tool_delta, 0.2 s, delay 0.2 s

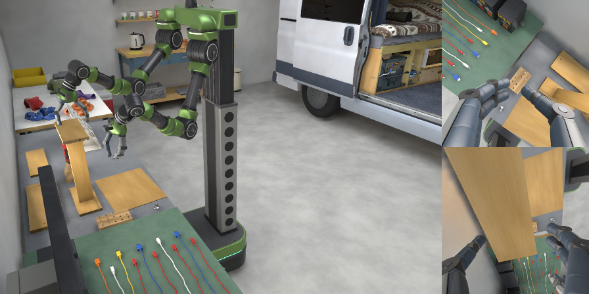R -689 590 1533, 7 99 -10, 92 -3 38, 102, tips 0 -60 145, 12 59 147, -12 59 146. L -460 667 1331, -20 94 -28, -88 -5 48, 18, tips 0 18 145, 12 -17 147, -12 -17 147. Base. Camera 1045, 0 43 90, 100 1 0

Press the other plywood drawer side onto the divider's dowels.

R457528494488457547465t500519500i500482500m500480500 L500500500500500500501t500500500i500500500m500500500 B500500500
